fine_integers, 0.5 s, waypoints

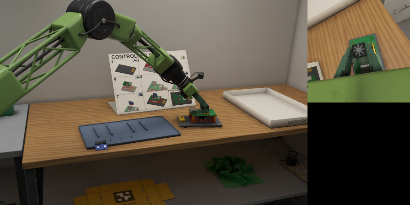R 1187 -154 900, 50 -49 -71, -70 -72 0, 35. Base. Camera -23 -894 1402, 71 62 -33, 66 -75 2
118680,-15381,90017,24719,-10023,10143,3522,0,0,0

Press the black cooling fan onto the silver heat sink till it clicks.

118620,-15470,90016,24722,-10018,10136,5945,-8,6,1
